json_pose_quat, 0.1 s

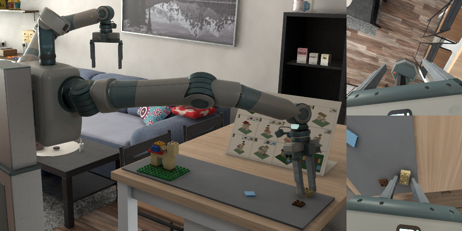R 510 -890 919, -5 -25 -97, 98 -19 0, 46. L 518 267 1204, 0 0 -100, 58 -82 0, 128. Base. Camera -783 -1595 1546, 67 70 -26, 73 -69 1
{"right": {"position": [0.510, -0.890, 0.919], "rotation": [0.083, 0.763, 0.633, -0.101], "gripper": 0.046}, "left": {"position": [0.518, 0.267, 1.204], "rotation": [0.000, 0.953, 0.302, -0.002], "gripper": 0.128}, "base": [0.000, 0.000, 0.000]}

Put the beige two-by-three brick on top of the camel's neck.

{"right": {"gripper": 0.006}}
